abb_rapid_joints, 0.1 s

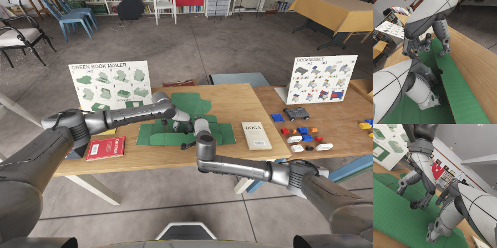R joints 33 31 -72 106 -23 -77 89, 600 -61 60, 42 0 -91, 91 0 42, 33, tips 14 16 123, 17 84 124, 7 47 80, -11 43 71. L joints 57 32 -72 88 74 -51 -19, 623 18 21, -2 11 -99, -16 98 11, 32, tips 15 -27 134, 25 -74 135, 7 -75 135, -11 -76 131. Torso joints 787. Base. Head 0 50. Camera 127 -1 681, 64 -1 -77, -1 -100 0
T_ROB_R: MoveAbsJ [32.5,30.7,-72.3,106.0,-22.8,-76.8,88.6], vmax, fine, tool0;
T_ROB_R: g_MoveTo 32.9;
T_ROB_R: Set_thumb [13.9,16.2,123.4];
T_ROB_R: Set_index [16.6,83.8,123.7];
T_ROB_R: Set_middle [6.6,46.8,79.8];
T_ROB_R: Set_ring [-10.6,43.4,71.2];
T_ROB_L: MoveAbsJ [56.7,32.0,-71.8,88.0,74.1,-51.0,-18.9], vmax, fine, tool0;
T_ROB_L: g_MoveTo 31.5;
T_ROB_L: Set_thumb [14.7,-26.8,134.0];
T_ROB_L: Set_index [24.5,-74.4,135.5];
T_ROB_L: Set_middle [6.7,-74.6,135.2];
T_ROB_L: Set_ring [-11.2,-75.5,131.3];
Set_torso [787.0];
Set_base [0.0,0.0,0.0];
Set_head [-0.5,50.3];

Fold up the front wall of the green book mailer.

T_ROB_R: MoveAbsJ [32.3,30.8,-72.1,106.3,-22.9,-76.5,88.2], vmax, fine, tool0;
T_ROB_R: g_MoveTo 26.1;
T_ROB_R: Set_thumb [15.7,22.6,122.5];
T_ROB_R: Set_index [16.6,83.9,123.8];
T_ROB_R: Set_middle [6.6,47.6,80.0];
T_ROB_R: Set_ring [-10.6,42.6,71.1];
T_ROB_L: MoveAbsJ [56.5,31.4,-72.8,87.0,72.9,-51.4,-18.3], vmax, fine, tool0;
T_ROB_L: g_MoveTo 39.2;
T_ROB_L: Set_thumb [14.4,-26.3,134.3];
T_ROB_L: Set_index [25.0,-88.8,138.3];
T_ROB_L: Set_middle [6.8,-74.6,135.3];
Set_torso [785.1];
Set_head [-0.6,50.3];
